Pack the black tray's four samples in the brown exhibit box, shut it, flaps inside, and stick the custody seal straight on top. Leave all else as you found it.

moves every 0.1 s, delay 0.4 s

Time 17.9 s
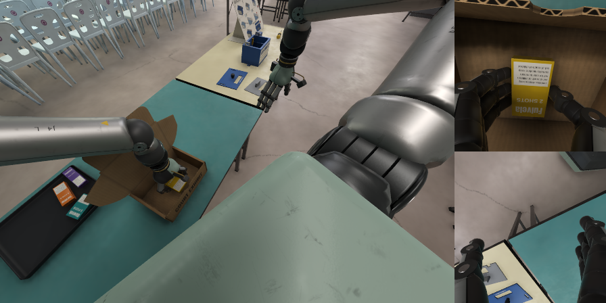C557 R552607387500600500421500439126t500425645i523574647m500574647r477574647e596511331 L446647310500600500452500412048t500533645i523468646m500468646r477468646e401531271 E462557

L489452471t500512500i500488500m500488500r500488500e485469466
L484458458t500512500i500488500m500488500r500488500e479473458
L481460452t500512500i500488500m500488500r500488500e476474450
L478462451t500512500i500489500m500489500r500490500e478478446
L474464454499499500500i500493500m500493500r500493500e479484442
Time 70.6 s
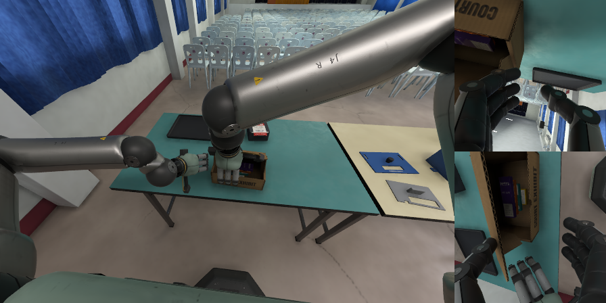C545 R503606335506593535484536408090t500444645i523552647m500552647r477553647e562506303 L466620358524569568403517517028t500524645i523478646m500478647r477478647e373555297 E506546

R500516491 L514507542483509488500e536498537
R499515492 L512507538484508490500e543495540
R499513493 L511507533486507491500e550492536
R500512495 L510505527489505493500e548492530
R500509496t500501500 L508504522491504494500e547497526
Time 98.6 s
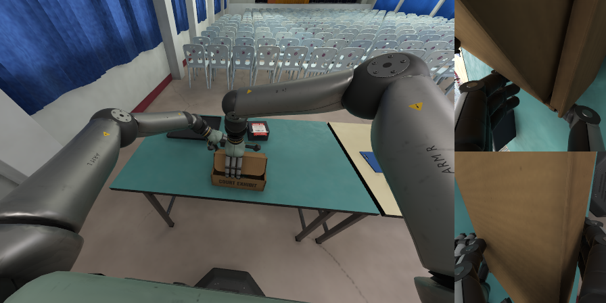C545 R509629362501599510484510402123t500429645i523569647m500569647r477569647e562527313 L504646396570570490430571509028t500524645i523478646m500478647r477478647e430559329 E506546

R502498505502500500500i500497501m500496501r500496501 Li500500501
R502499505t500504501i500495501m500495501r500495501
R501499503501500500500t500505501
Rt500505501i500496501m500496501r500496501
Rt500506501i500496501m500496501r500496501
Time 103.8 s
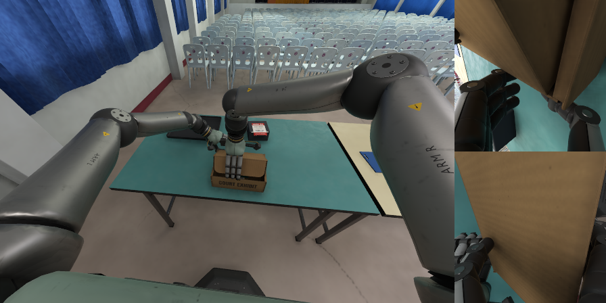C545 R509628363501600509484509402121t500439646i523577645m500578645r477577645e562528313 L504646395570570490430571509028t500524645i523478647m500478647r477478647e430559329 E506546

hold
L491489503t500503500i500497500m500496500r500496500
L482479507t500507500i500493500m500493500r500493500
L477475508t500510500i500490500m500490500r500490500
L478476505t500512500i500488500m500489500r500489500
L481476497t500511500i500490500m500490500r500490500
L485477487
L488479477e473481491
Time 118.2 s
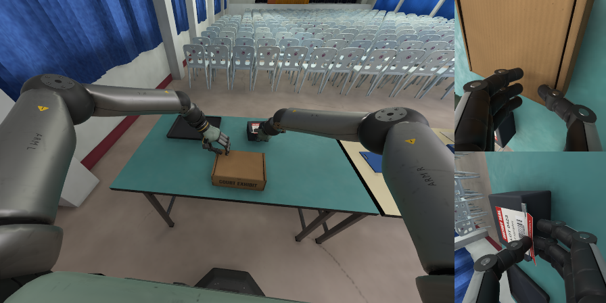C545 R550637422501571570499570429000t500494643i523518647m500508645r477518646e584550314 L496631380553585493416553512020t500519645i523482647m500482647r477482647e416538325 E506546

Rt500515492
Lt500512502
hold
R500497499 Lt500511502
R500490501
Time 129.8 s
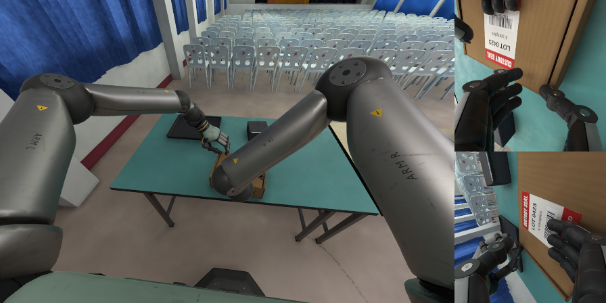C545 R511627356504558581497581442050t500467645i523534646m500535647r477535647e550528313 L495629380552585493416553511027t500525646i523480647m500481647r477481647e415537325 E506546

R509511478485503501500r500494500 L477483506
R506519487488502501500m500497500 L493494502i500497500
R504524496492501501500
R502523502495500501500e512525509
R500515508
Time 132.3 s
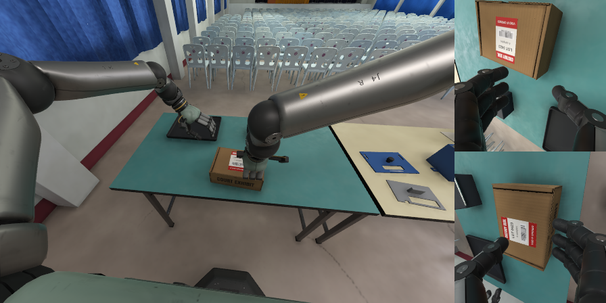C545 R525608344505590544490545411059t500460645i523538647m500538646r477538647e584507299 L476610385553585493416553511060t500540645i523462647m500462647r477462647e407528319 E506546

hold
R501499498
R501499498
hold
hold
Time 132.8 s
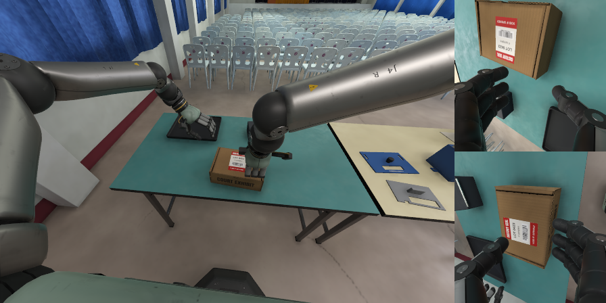C545 R525608344505590544489544411059t500460645i523538647m500538646r477538647e584507299 L477610385553585493416553511060t500540645i523462647m500462647r477462647e407528319 E506546

hold
hold
hold
hold
hold
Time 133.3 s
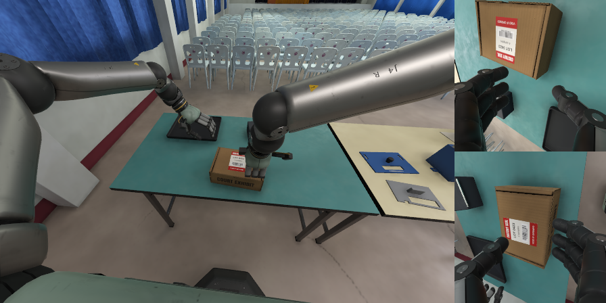C545 R525607343505590544489544411059t500460645i523538647m500538646r477538647e584507299 L476610385553585493416553511060t500540645i523462647m500462647r477462647e407528319 E506546

hold
hold
hold
hold
hold
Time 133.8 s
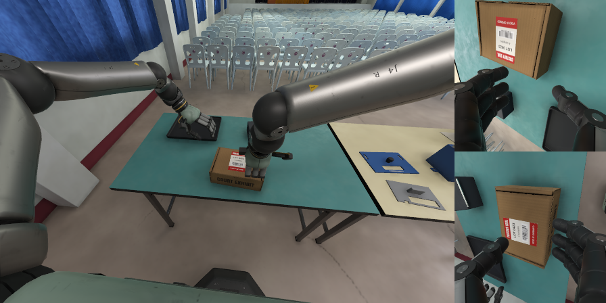C545 R525607343505590544489544411059t500460645i523538647m500538646r477538647e584507299 L476610385553585493416553511060t500540645i523462647m500462647r477462647e407528319 E506546

done
